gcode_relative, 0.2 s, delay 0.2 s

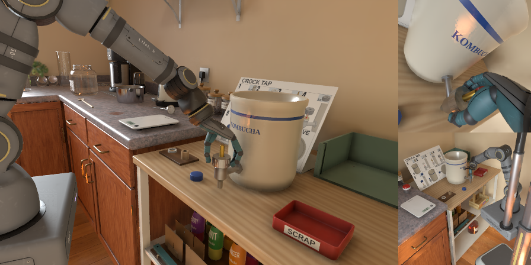R 528 18 954, -1 1 -100, 86 -50 -1, 49, tips 13 9 105, 20 70 106, 5 70 105. Base. Camera 257 -519 1203, 35 89 -28, 93 -35 3

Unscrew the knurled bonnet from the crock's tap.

G91 G1 X0.5 Y0.0 Z0.0 A0.0 B-0.2 C-4.8 S48.7
